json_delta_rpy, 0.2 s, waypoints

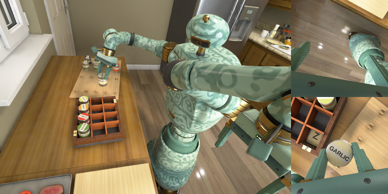R 512 -258 160, 32 19 -93, 51 -86 0, 47. L 348 452 338, 0 0 -100, 0 -100 0, 110. Base. Camera 651 509 649, -39 -68 -63, -91 40 13

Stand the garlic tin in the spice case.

{"right": {"position": {"x": 35.4, "y": 104.6, "z": 0.0}, "rotation": {"roll": 0.0, "pitch": 0.0, "yaw": 1.3}, "grip": 0.34}, "left": {"position": {"x": -0.3, "y": 0.2, "z": 0.2}, "rotation": {"roll": -0.1, "pitch": -0.1, "yaw": 0.1}}, "base": {"forward": 0.1, "left": 0.6, "turn_left": 0.0}}
